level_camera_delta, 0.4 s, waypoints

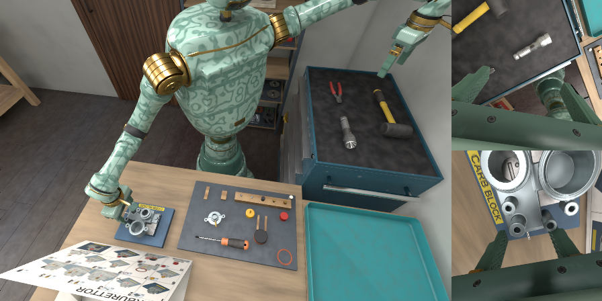R -378 801 308, 1 100 0, -17 0 -99, 62. L 535 391 631, 0 100 0, -80 0 -61, 110. Base. Camera 867, 0 80 60, 100 0 0

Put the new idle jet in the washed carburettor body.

R511429501499495499462 L500500500
